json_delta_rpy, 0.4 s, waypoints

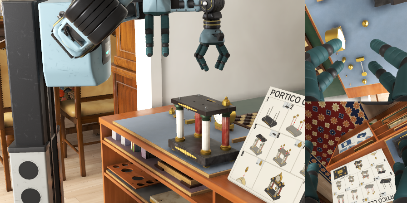R 268 -231 424, 0 0 -100, 0 100 0, 112, tips 19 -66 131, 19 66 131, -19 66 131, -19 -66 131. L 455 313 272, 0 0 -100, -96 -27 0, 37, tips 18 26 131, 19 -27 131, -19 -26 131, -19 27 131. Base. Camera 276 -1463 603, -2 97 -25, 100 1 -2

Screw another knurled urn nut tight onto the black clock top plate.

{"right": {"position": {"x": 0.0, "y": 0.1, "z": 0.0}, "index": {"index_x": 0.0, "index_y": -0.1, "index_z": 0.0}, "middle": {"middle_x": 0.0, "middle_y": -0.1, "middle_z": 0.0}}, "left": {"position": {"x": -47.0, "y": 128.4, "z": -61.7}, "rotation": {"roll": 0.4, "pitch": 0.0, "yaw": 28.2}, "thumb": {"thumb_x": 0.1, "thumb_y": 0.8, "thumb_z": -0.1}, "index": {"index_x": 0.0, "index_y": -0.6, "index_z": 0.4}, "middle": {"middle_x": 0.0, "middle_y": -0.1, "middle_z": 0.0}, "ring": {"ring_x": 0.0, "ring_y": -0.2, "ring_z": 0.0}}}
